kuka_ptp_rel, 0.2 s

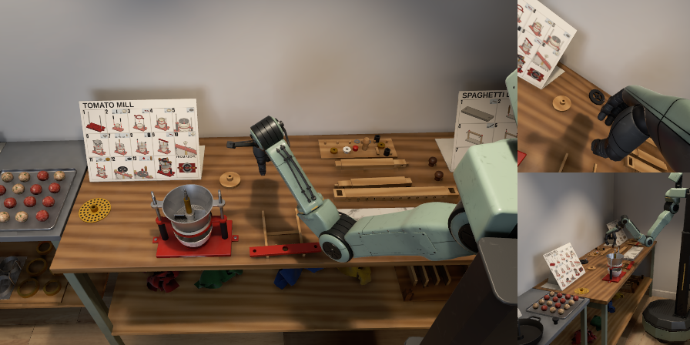R joints -54 36 102 -32 -111 36, 513 447 1028, 0 0 -100, 100 -1 0, 40, tips 19 26 149, 31 85 150, 8 85 150, -13 48 80. Torso joints 623. Base. Camera -423 375 1948, 70 7 -72, 8 -100 -2

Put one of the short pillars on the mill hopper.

PTP_REL {A1 4.41, A2 -2.22, A3 1.89, A4 0.93, A5 0.85, A6 -0.67}
GRIP(39.7)
